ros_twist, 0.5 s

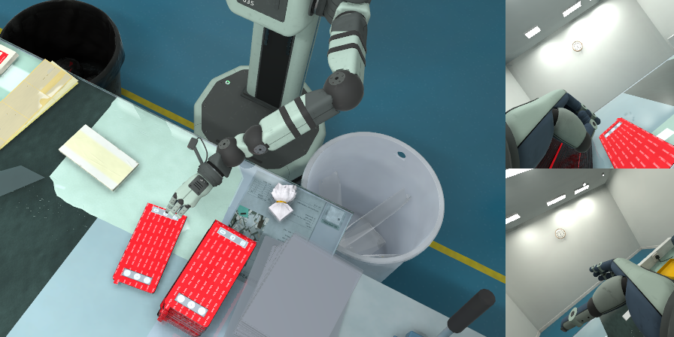R 507 -204 577, 74 67 -6, 67 -73 9, 81, tips 13 -10 103, 18 89 104, 3 90 105, -11 90 102. L 724 68 121, 56 -32 -76, -81 0 -59, 0, tips 18 -36 68, 15 -37 103, 5 -37 62, -8 -34 56. Camera 1149 408 1389, -44 -15 -89, -46 89 7

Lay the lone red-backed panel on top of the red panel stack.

right_twist: {linear: {x: 0.000, y: -0.001, z: 0.000}, angular: {x: 0.00, y: 0.00, z: 0.00}}
right_gripper: {position: 0.081}
right_thumb: {thumb_x: 0.000, thumb_y: 0.000, thumb_z: 0.000}
right_index: {index_x: 0.000, index_y: 0.000, index_z: 0.000}
right_middle: {middle_x: 0.000, middle_y: 0.000, middle_z: 0.000}
right_ring: {ring_x: 0.000, ring_y: 0.000, ring_z: 0.000}
left_twist: {linear: {x: 0.037, y: -0.034, z: -0.119}, angular: {x: 0.21, y: 0.02, z: -0.10}}
left_gripper: {position: 0.000}
left_thumb: {thumb_x: 0.000, thumb_y: 0.000, thumb_z: 0.000}
left_index: {index_x: 0.000, index_y: 0.000, index_z: 0.000}
left_middle: {middle_x: 0.000, middle_y: 0.000, middle_z: 0.000}
left_ring: {ring_x: 0.000, ring_y: 0.000, ring_z: 0.000}
